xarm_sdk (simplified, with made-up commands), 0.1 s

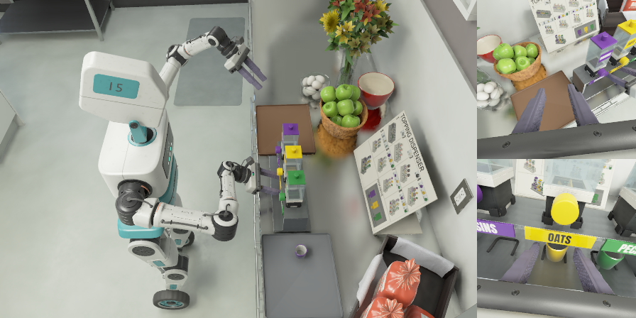R 581 2 965, 89 0 -46, 0 -100 1, 68. L 499 337 1241, 67 -27 -69, -37 -93 0, 45. Base. Camera 442 -866 2283, -3 61 -79, 100 0 -4
right.set_servo_cartesian([580.6, 2.4, 964.9, 179.3, -62.7, 0.9])
right.set_gripper_position(451)
left.set_servo_cartesian([499.4, 337.3, 1240.7, 179.7, -46.1, -21.8])
left.set_gripper_position(296)
base.move(0.0, 0.0, 0.0)

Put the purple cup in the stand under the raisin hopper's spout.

right.set_servo_cartesian([551.8, -15.8, 974.9, 179.1, -62.7, 0.8])
left.set_servo_cartesian([499.3, 337.3, 1240.7, 179.8, -46.1, -21.8])
